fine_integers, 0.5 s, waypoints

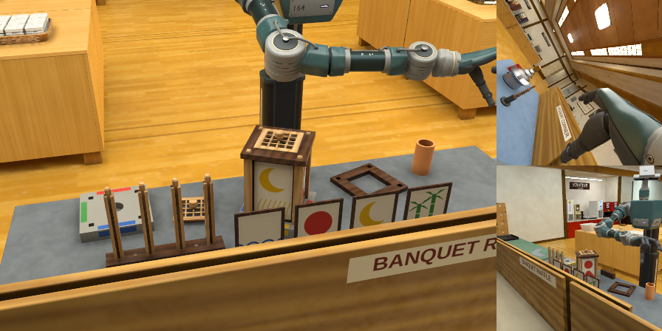R 543 369 333, 49 64 -59, -8 71 70, 96, tips 15 -12 123, 24 105 124, 6 106 125, -10 40 66, -21 39 60. Base. Camera 1522 -503 800, -83 20 -51, 23 97 0
54289,36889,33309,1663,24234,10296,9600,1505,-1227,12299,2393,10541,12434,607,10633,12533,-1006,4023,6612,-2107,3877,6016,0,0,0

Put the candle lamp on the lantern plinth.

58309,26734,18437,4550,24295,2904,9600,1492,-1200,12307,2355,10555,12428,544,10633,12532,-1017,4030,6626,-2075,3877,6002,2,3,0
